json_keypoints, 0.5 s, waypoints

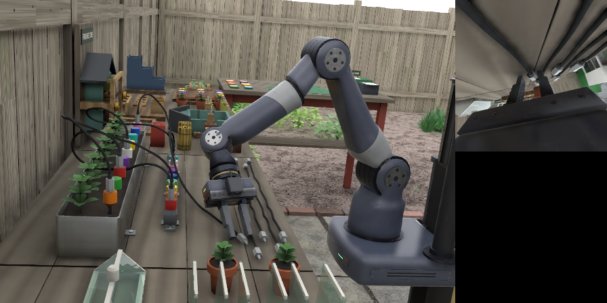R 475 256 18, -22 68 -70, -95 -31 0, 29. Base. Camera 626 1259 472, -11 -96 -26, -99 9 7
{"arm": {"points": [501.8, 174.5, 102.3, 498.6, 263.7, 18.3, 451.8, 248.5, 18.4]}, "base": [0.0, 0.0, 0.000]}

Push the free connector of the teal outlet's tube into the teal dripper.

{"arm": {"points": [501.7, 175.7, 98.7, 484.7, 260.4, 14.8, 465.6, 254.3, 14.9]}, "base": [0.0, -0.1, 0.000]}
